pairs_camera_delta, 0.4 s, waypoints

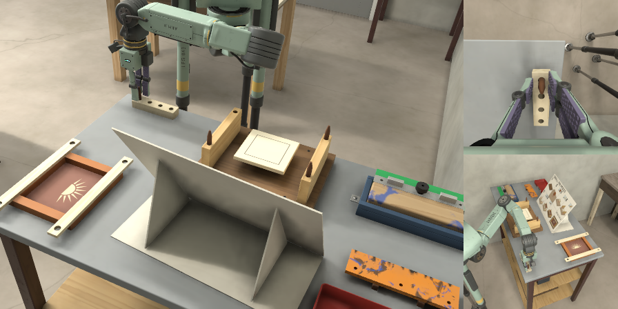R -275 -185 1398, -6 78 62, 40 -55 73, 27. Base. Camera 792, 6 -78 -62

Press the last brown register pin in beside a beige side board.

position x=+0 y=+0 z=+0 grip=-27 | base forward=+0 left=+0 turn_left=+0.0
